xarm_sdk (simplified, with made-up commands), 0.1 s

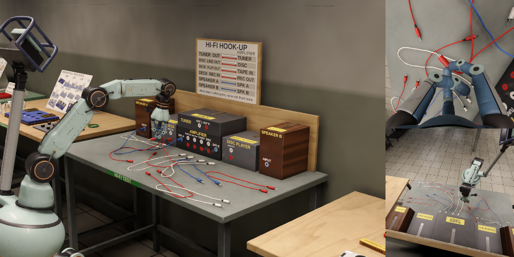R 538 -95 112, -12 16 -98, 95 -28 -17, 13, tips 0 28 103, 8 1 143, -7 -2 142. Base. Camera -935 -1950 745, 66 71 -24, 73 -68 0
arm.set_servo_cartesian([538.4, -95.3, 112.3, -170.4, -6.7, 72.3])
arm.set_gripper_position(79)
arm.move_thumb(0.0, 28.4, 102.5)
arm.move_index(8.2, 1.5, 143.0)
arm.move_middle(-6.6, -2.3, 141.5)
base.move(0.0, 0.0, 0.0)

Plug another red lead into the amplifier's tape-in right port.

arm.set_servo_cartesian([542.3, -92.7, 110.3, -169.7, -5.9, 53.8])
arm.set_gripper_position(70)
arm.move_thumb(0.0, 28.4, 101.8)
arm.move_index(-3.4, -0.1, 137.0)
arm.move_middle(8.3, -3.4, 132.7)
base.move(0.1, 0.0, 0.0)
